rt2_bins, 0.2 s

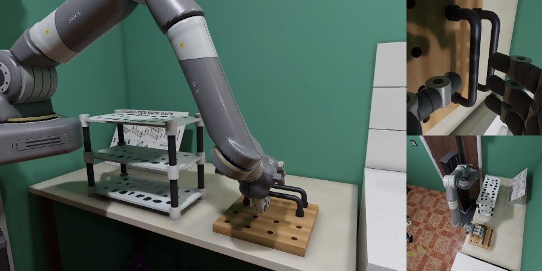R 529 -396 108, 78 24 -58, 55 16 82, 31, tips 0 -29 176, 30 26 178, 0 26 178, -30 27 178. Camera -94 -797 410, 67 71 -20, 72 -69 -2

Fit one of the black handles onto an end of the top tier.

0 130 128 127 128 128 128 201 128 128 128 128 128 128 128 128 128 128 128 128
